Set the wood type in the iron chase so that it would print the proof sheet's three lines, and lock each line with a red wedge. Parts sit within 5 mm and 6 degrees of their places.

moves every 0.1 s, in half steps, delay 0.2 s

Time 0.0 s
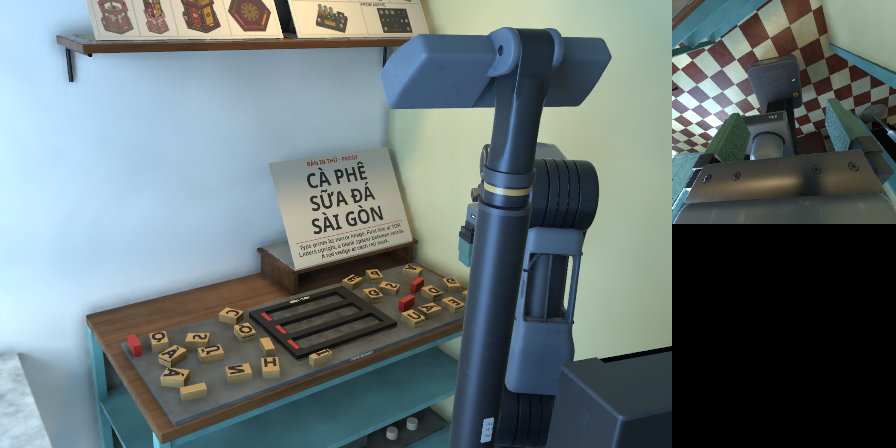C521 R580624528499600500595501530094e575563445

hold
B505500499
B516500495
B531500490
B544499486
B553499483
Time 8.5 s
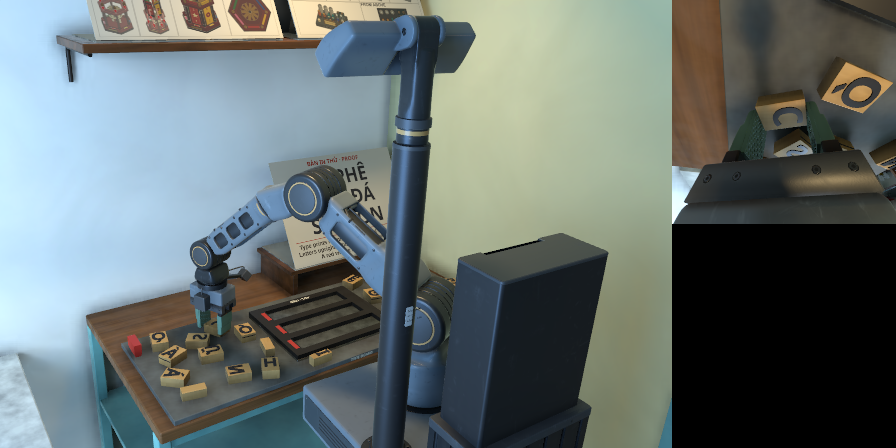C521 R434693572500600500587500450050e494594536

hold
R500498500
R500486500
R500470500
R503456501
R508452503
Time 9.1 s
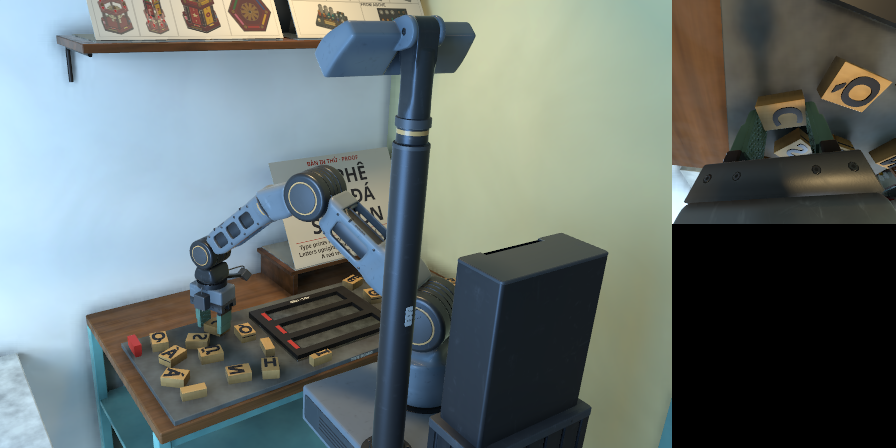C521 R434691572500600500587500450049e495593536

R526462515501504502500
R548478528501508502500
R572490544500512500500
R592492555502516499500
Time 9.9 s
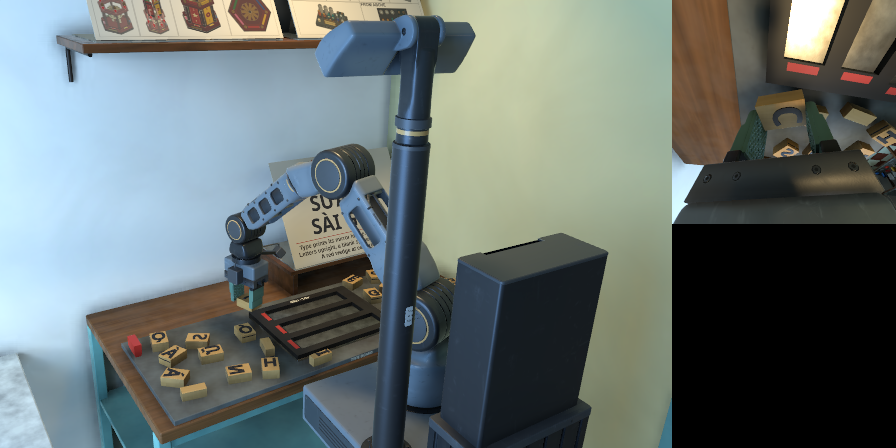C521 R458680587498600502579502438049e512581539

R602500560503518501500
R600502560503518501500
R602506560503518501500
R600506560503518501500
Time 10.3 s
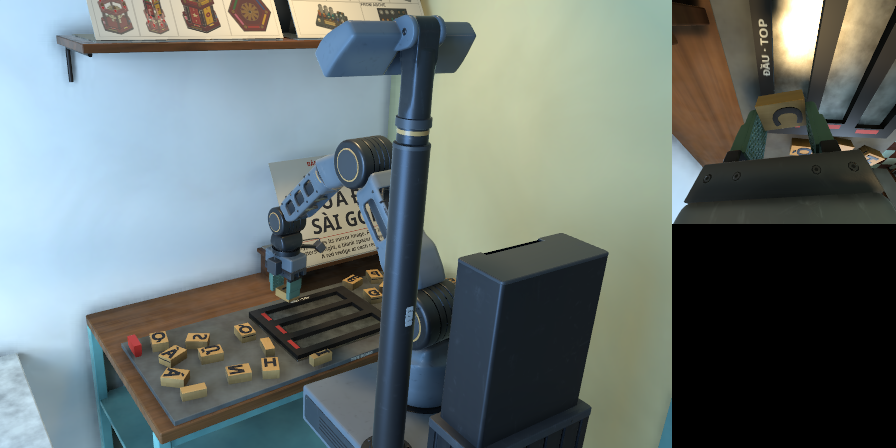C521 R477680598497600503571504429049e519579543

R588508552501516502500
R575512545501514502500
R549520530
R523522514502504499500
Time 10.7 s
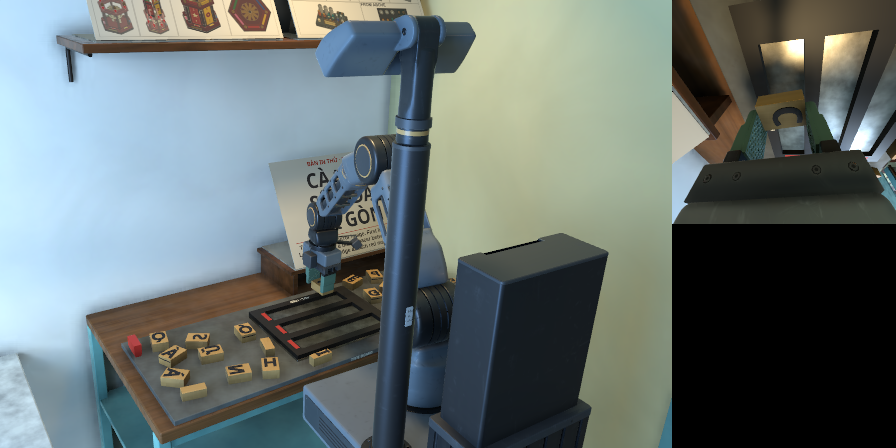C521 R501682612496600505560506420049e530580549

R507520506
R501516502
hold
R499502498
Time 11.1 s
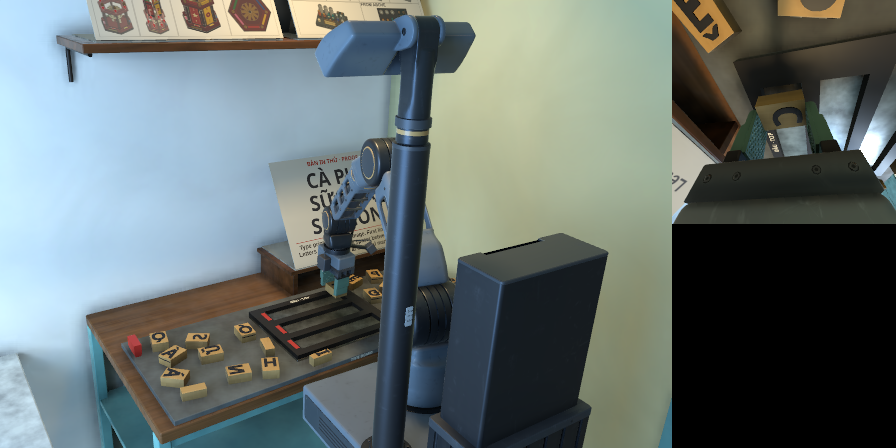C521 R506686615496600506557507418049e530581552

hold
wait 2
R500502500
R498506501499502503500
R498508501
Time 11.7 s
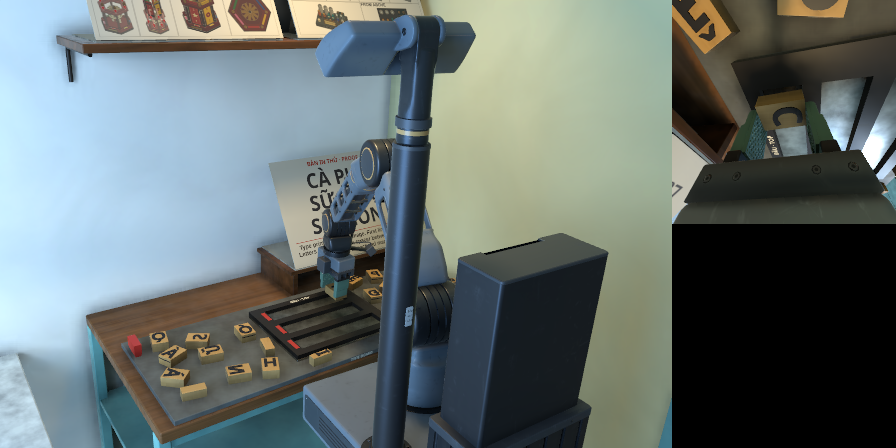C521 R505687615496600506557507418049e530582552

R502508499
R501508497499500498500
R502508499497500497500
R501510502494500496500
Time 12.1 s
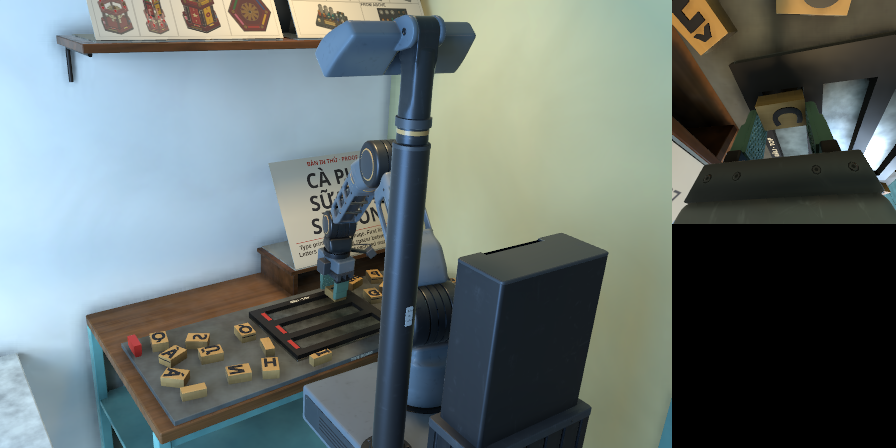C521 R505689615495600505556507418049e530583553

R503510503491500495500
R504510505494500496500
R503506503497500497500
R503502501
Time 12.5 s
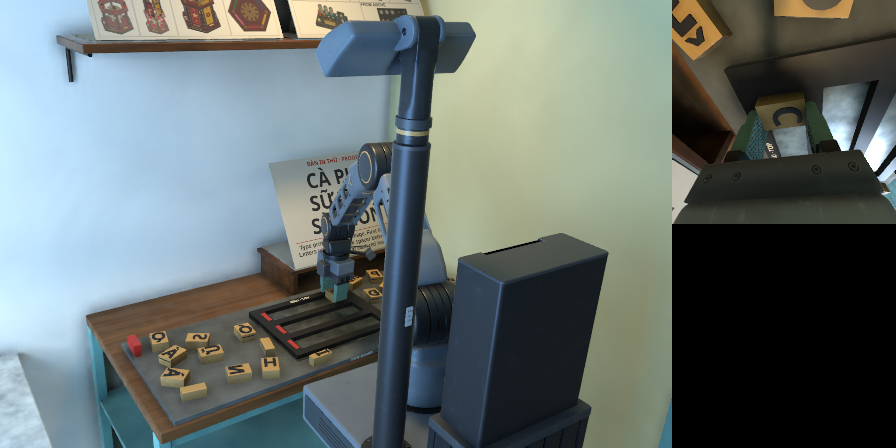C521 R506691616499600500557501418049e529585556

R503502501500500500500
hold
hold
R500500500
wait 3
R501500502500500500511
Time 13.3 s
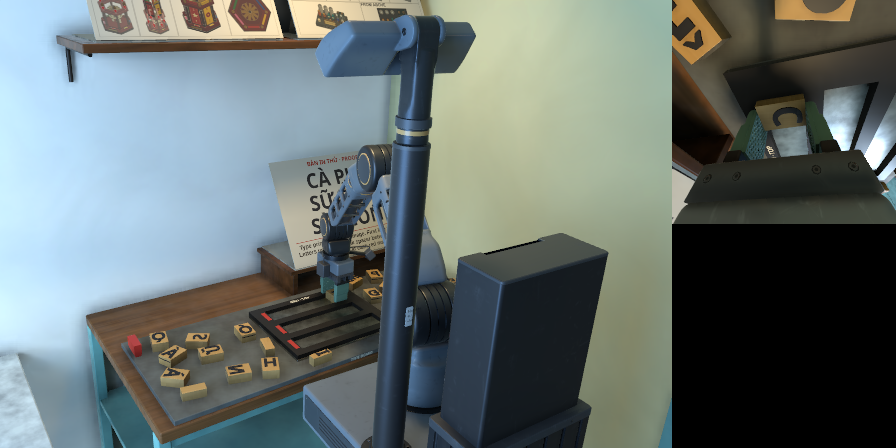C521 R506691616499600500556500417049e529586556

hold
hold
hold
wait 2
R500496500
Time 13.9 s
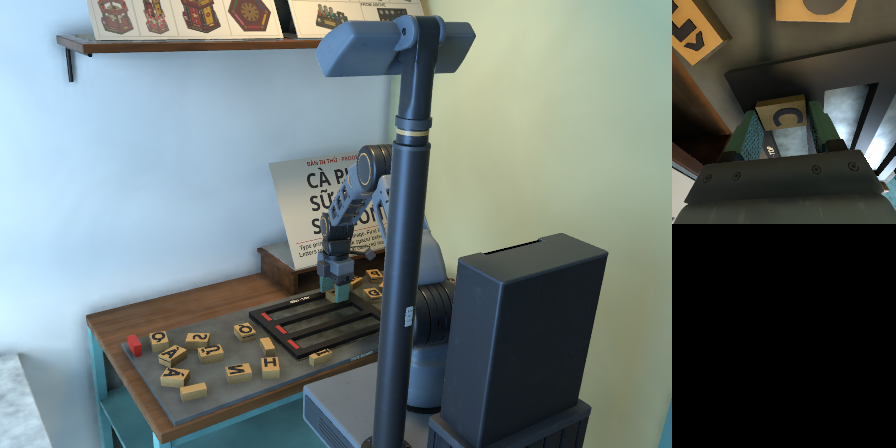C521 R506691616499600500556500417060e529586556

R502486499
R501476497
R495472493500498500500
R482476482500494500500
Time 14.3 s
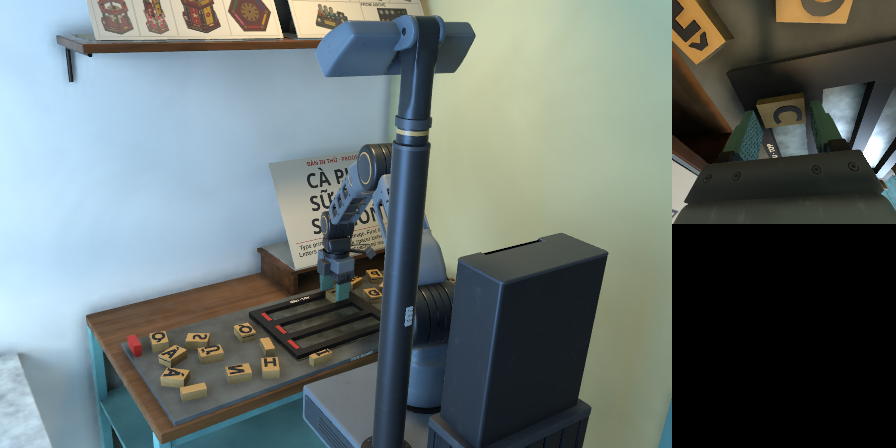C521 R506688616499600500556500417060e530584555

R460486456500488500500
R440492432500482500500
R425494416500478500500
R415496408500474500500
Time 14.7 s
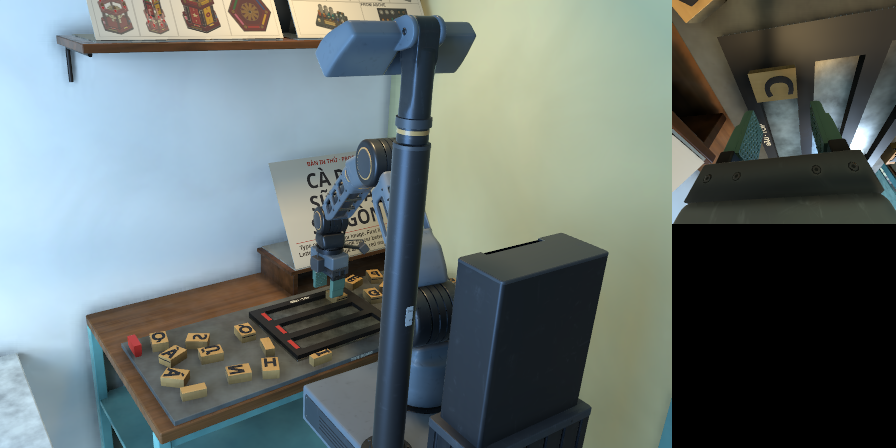C521 R498685607499600500563500423060e527580549

R412496402500474500500
R412496400500474500500
R412496400498472501500
R412498402498472501500
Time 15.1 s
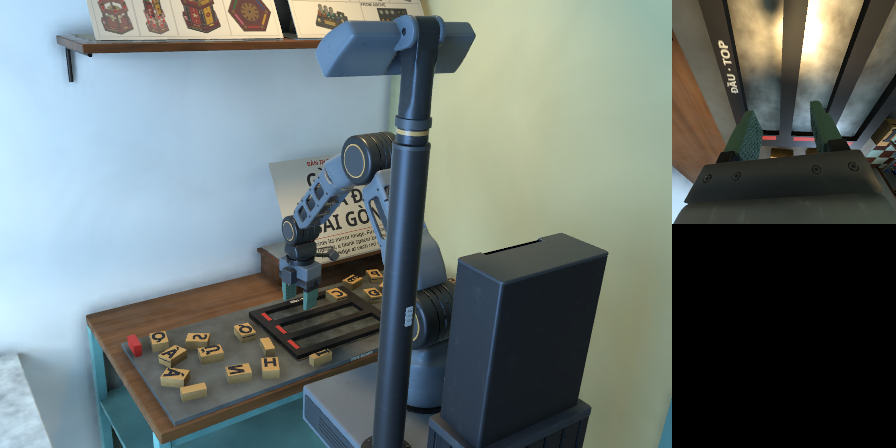C521 R480684586500600501577500436060e520576538

R412500402500474500500
R412500402500474500500
R410502403498474501500
R411504405498474501500
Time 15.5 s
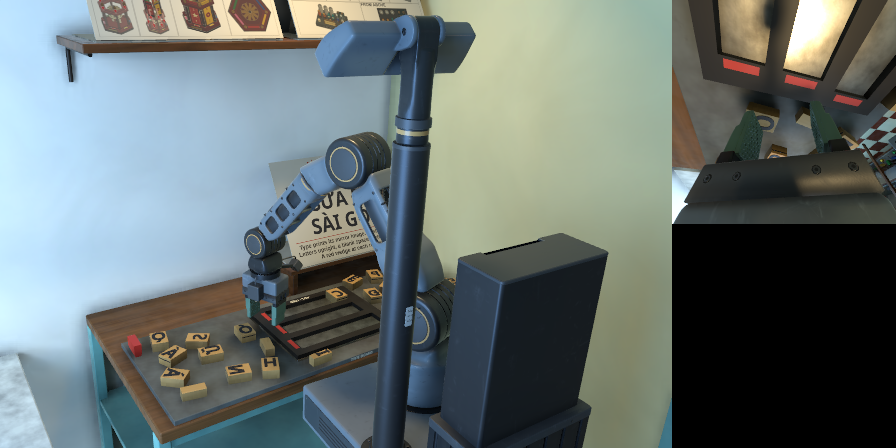C521 R461683564500600501588500453060e512576529

R410504403498472501500
R410504401500472500500
R412506402500474500500
R415506408499476503500
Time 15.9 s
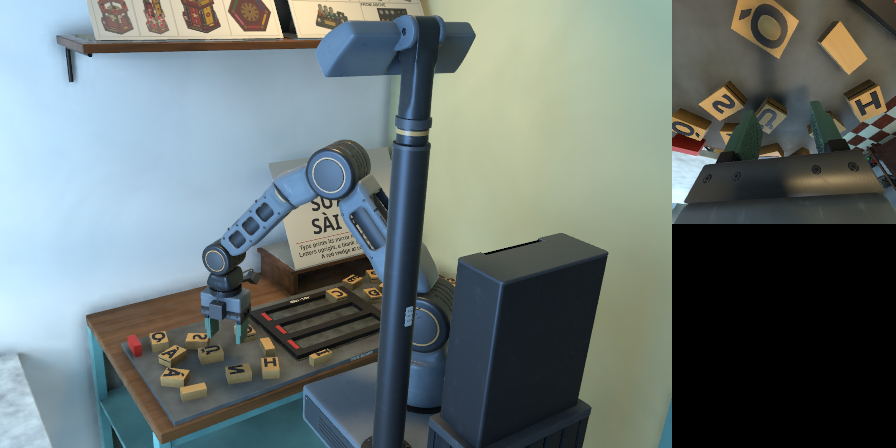C521 R442684543501600500596500472060e502579520

R425506418499478503500
R442506437498482501500
R465506462500488500500
R483504485
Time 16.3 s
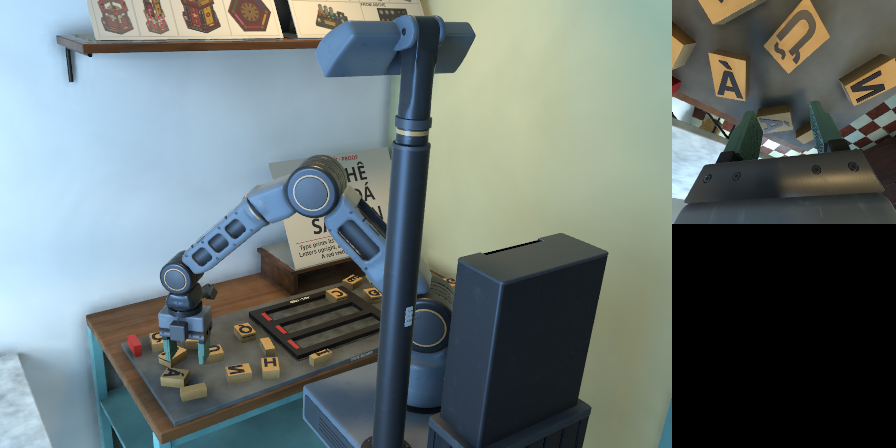C521 R428685526500600500599500487060e495584515

hold
R497500499498500501500
hold
hold
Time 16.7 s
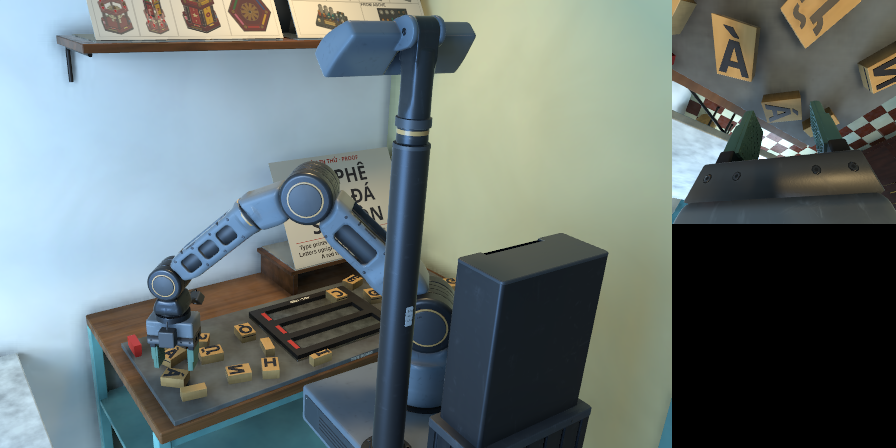C521 R424686523500600500600500490060e492586512

hold
R498510501500506500500
R496522500500510500500
R497528499500508500500
R500526500
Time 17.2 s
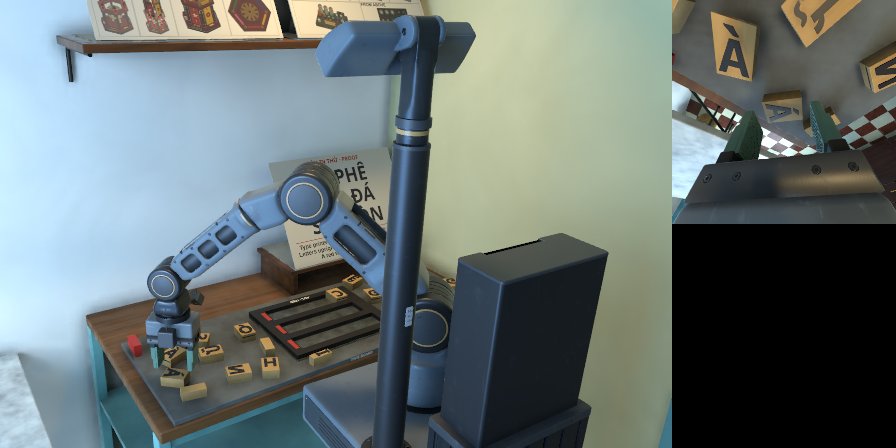C521 R424687523500600500599500487060e491588513

R500518500
R500512500500500500480
hold
hold
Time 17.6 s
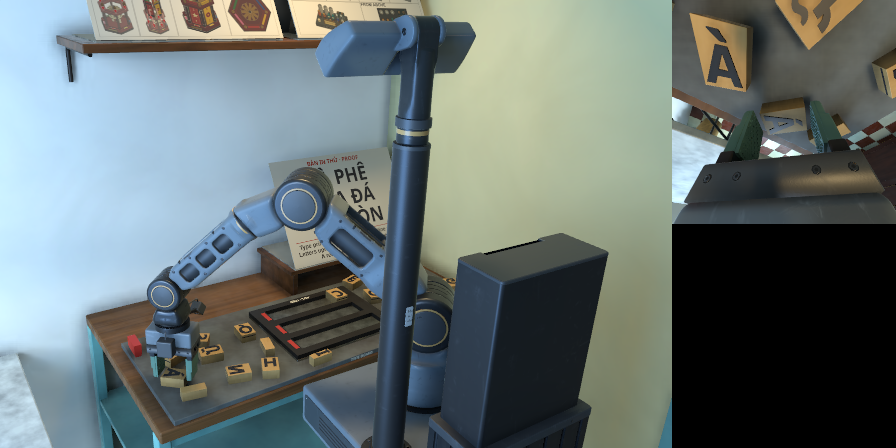C521 R424692523500600500599500485060e489590513

hold
hold
hold
R501498502
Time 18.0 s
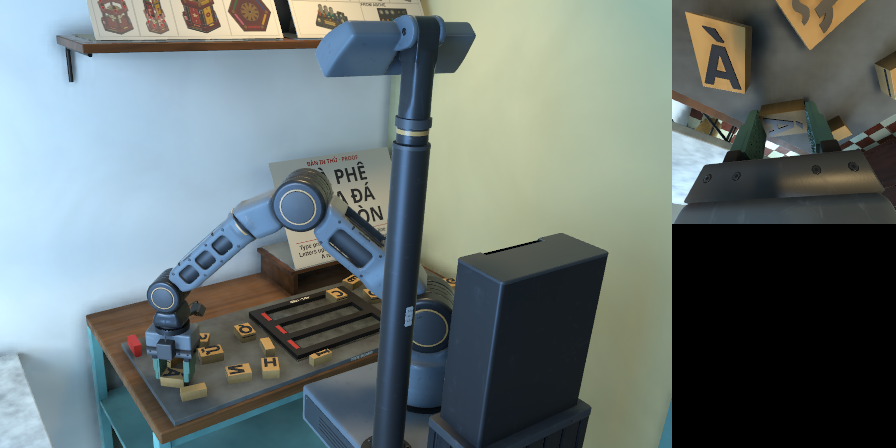C521 R424693523500600500599500485049e489590513

R501484502
R500470500
R503456501500498500500
R507452506500494500500
R521462524500482500500
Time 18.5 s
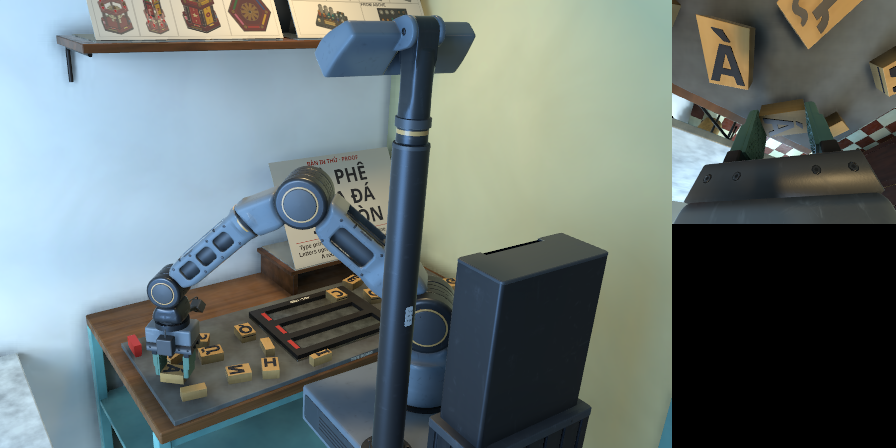C521 R424688523500600500599500485049e492587513

R538480545502468499500
R559490569502450499500
R574492586502434499500
R581494592502430499500
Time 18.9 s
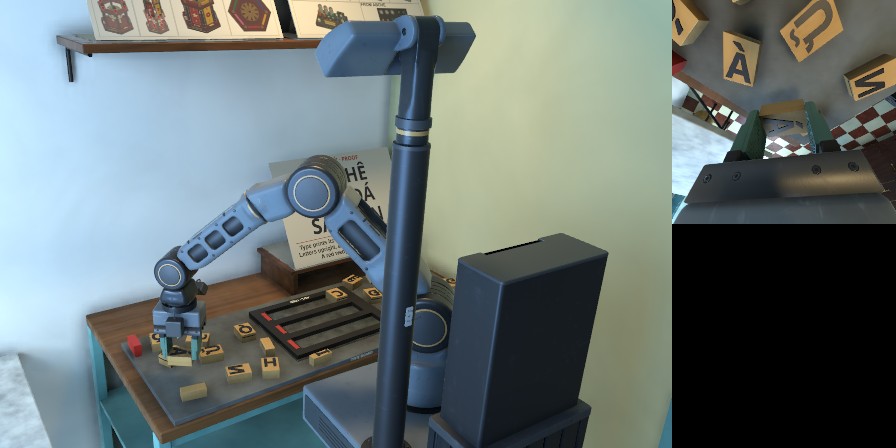C521 R430682530500600501600500504049e499581516

R584496595504426498500
R585496597504426498500
R583496598504426498500
R583498596504426498500
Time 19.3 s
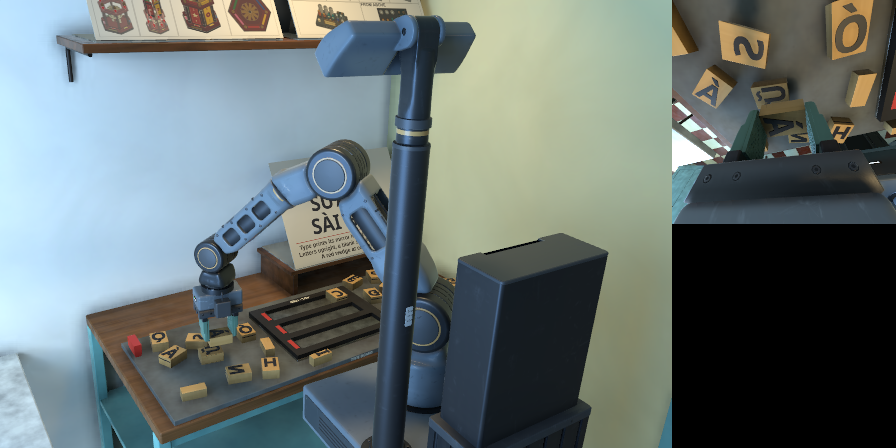C521 R447680550498600502584500554049e509576523

R583500598504426498500
R584500595503426497500
R585502597505426496500
R583502598506426498500
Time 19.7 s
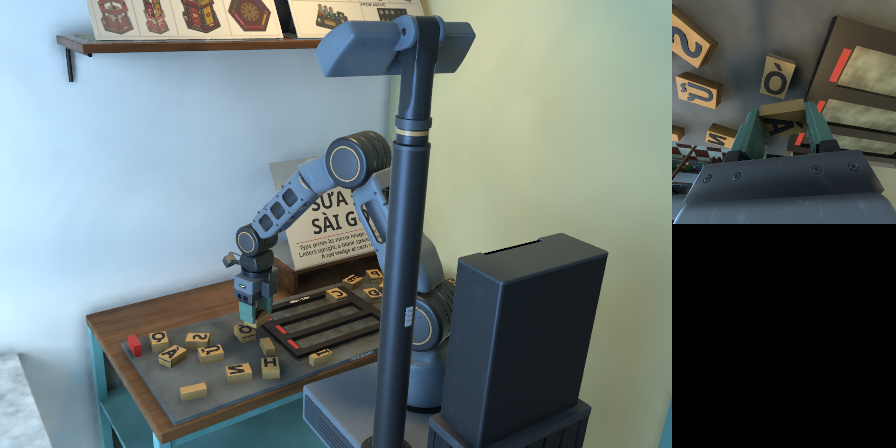C521 R463680569497600503549499587049e515574529

R583504598506426498500
R583506596505428496500
R581506597505428496500
R571508583503436497500
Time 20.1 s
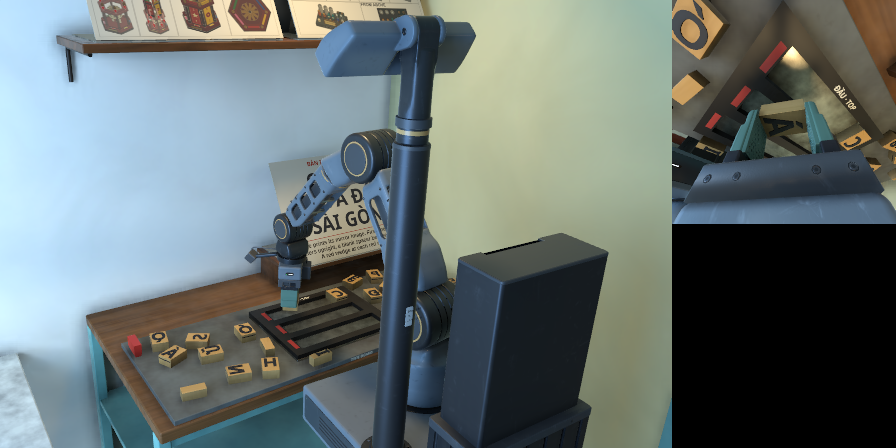C521 R483681592496600504488495599049e524576540

R559512569504446498500
R539520547504464498500
R519524525504484498500
R505522507502494499500
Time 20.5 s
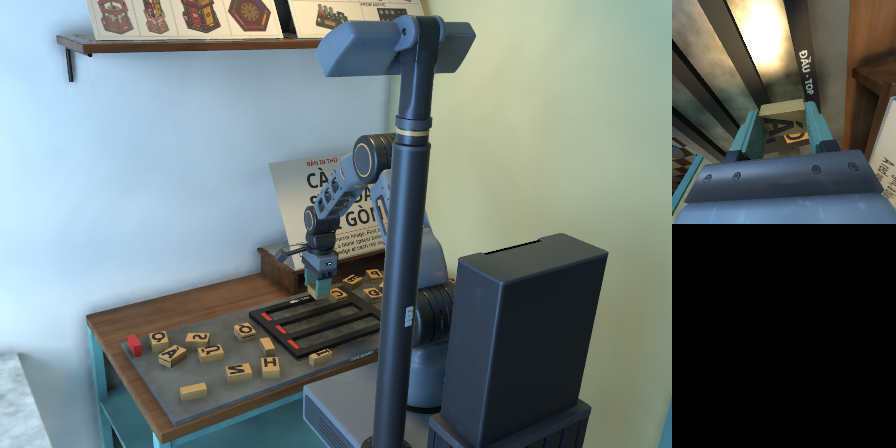C521 R496682608496600505449494586049e527578547

R501514502
R500508500
hold
hold
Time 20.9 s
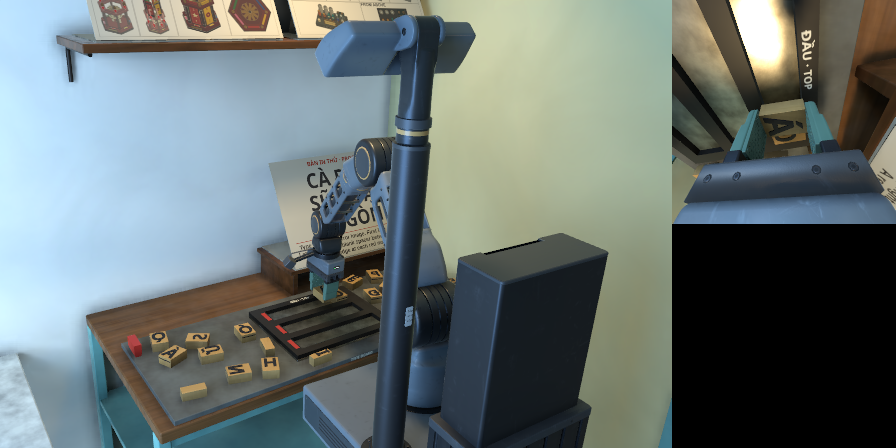C521 R499687611496600506443493582049e527581550

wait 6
R500502500500502500500
R500506500
R501508502500502500500
R502508499
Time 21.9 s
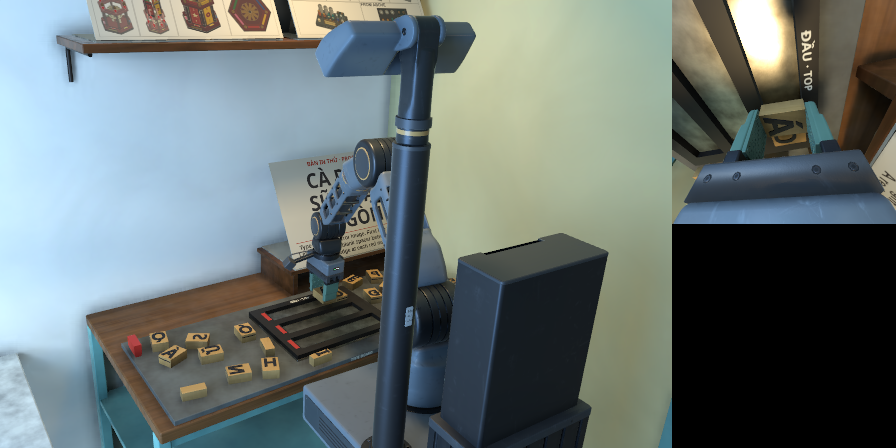C521 R499688611496600506443493582049e527581550

R504508498497502499500
R504508500494502496500
R503510503493500494500
R503510503494500496500
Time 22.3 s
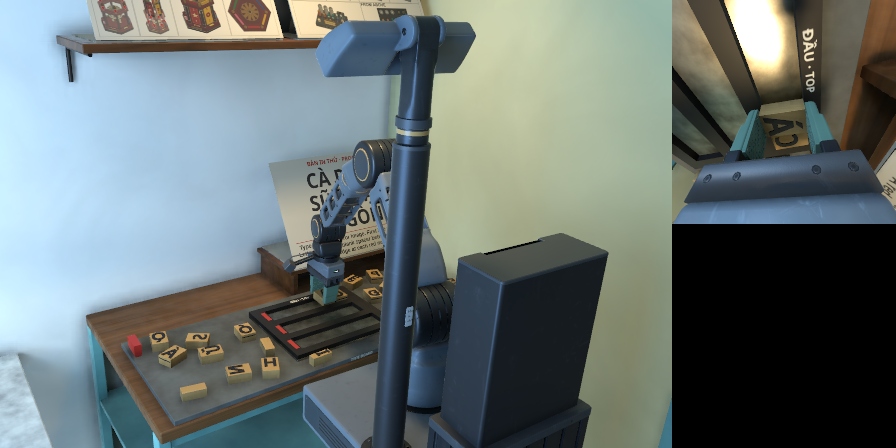C521 R499689611497600504444495583049e527583552

R503510503495500498500
R503506503497500497500
R501502502
R500502500500500500500
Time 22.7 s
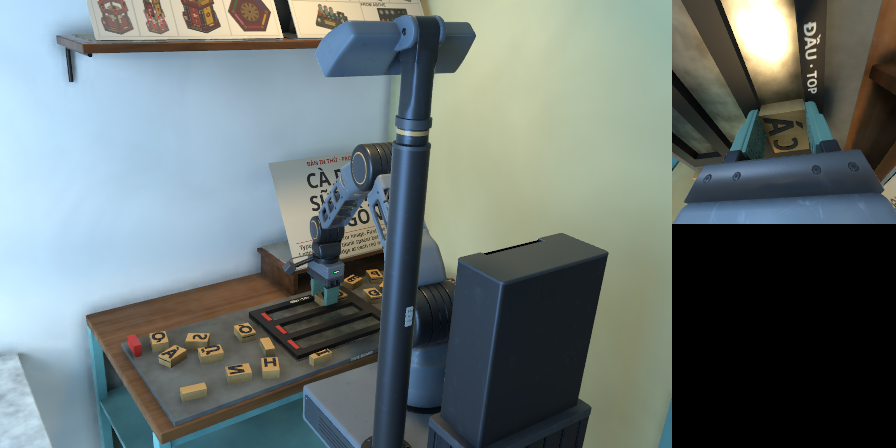C521 R500691611499600500444500583049e526584554

hold
hold
R500502500500500500511
hold
hold
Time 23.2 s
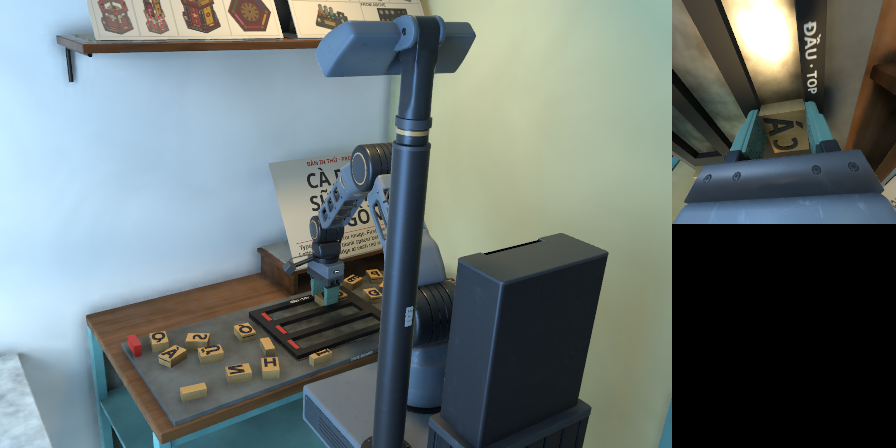C521 R500691611499600500444500583049e526585554

hold
hold
R500490500
R500478500
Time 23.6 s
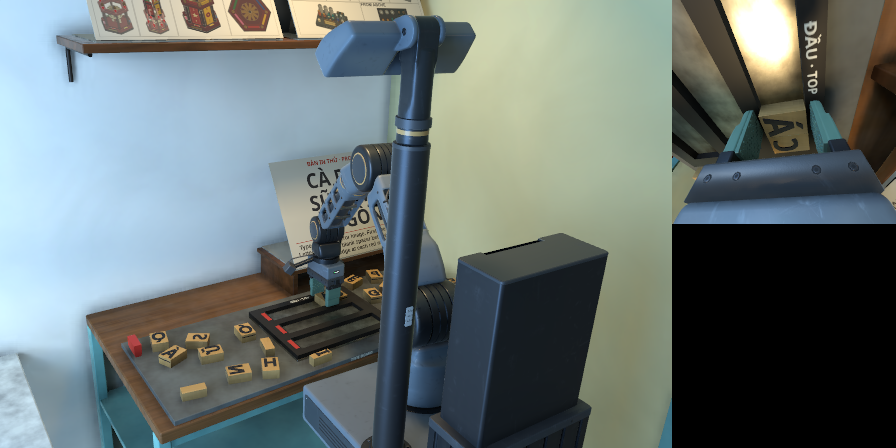C521 R500692611500600500444500583060e526585554

R498472496
R494472490
R480478467500502500500
R462486438500506500500
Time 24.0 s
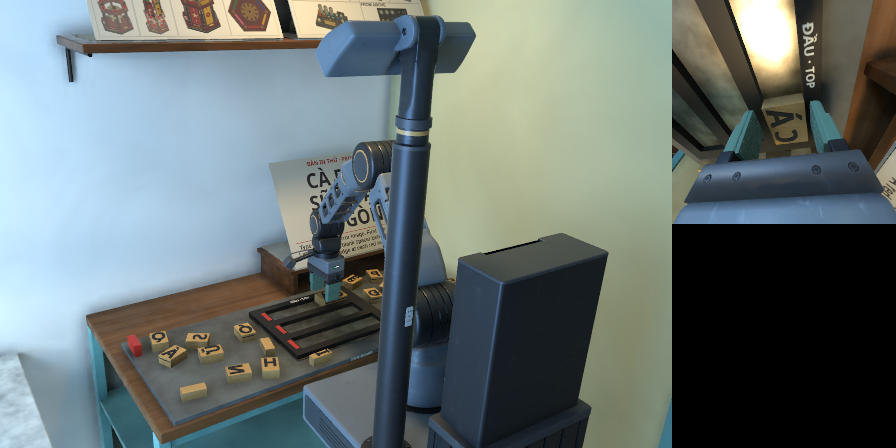C521 R499686610499600500444500583060e527582551

R447492412500508500500
R438494396500510500500
R433496389500510500500
R431498385500510500500
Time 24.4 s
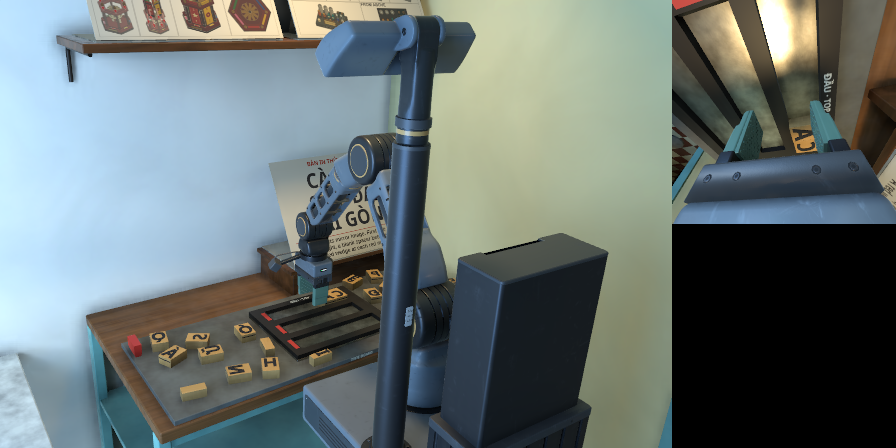C521 R489684593500600500449500586060e524576541

R431502385500510500500
R432506387498510501500
R436508397498510501500
R447508412498508501500
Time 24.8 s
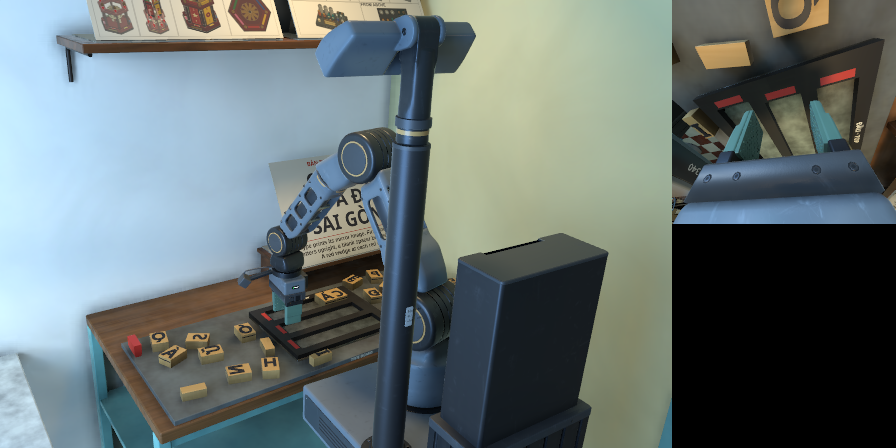C521 R474684568500600501456499590060e518573530

R464508439
R481506469498502501500
R491504489
hold
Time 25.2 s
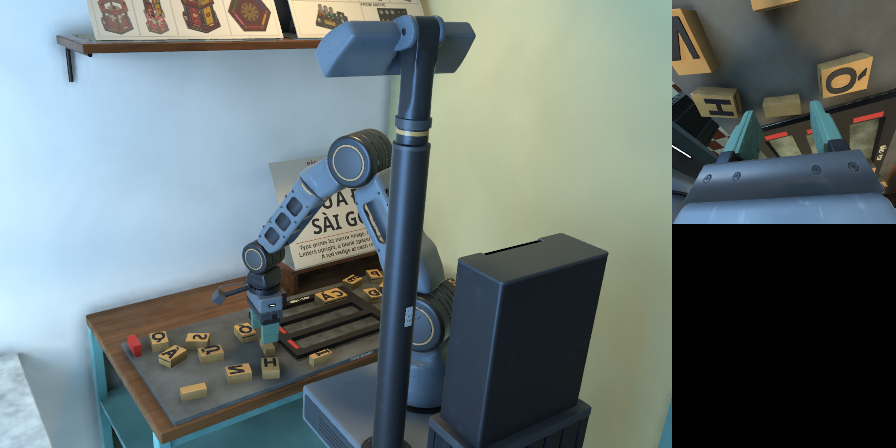C521 R466686554500600500459500591060e515573525

hold
hold
hold
R501510502500506500500
R501520502500510500500
